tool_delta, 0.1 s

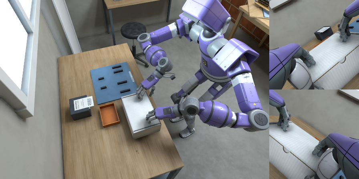R 51 849 613, -18 95 -24, -82 -28 -50, 59, tips 15 12 124, 21 84 125, 4 89 125, -12 88 121. L 98 849 465, -29 95 9, 96 28 7, 65, tips 16 -9 125, 20 -87 125, 4 -90 125, -13 -85 122. Base. Camera 938, -2 79 62, 100 2 0

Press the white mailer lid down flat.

R499497507500500500505t500494500i500503500m500496500r500500500 L499503506500500500501t500500500i500499500m500500500r500500500 B500500500
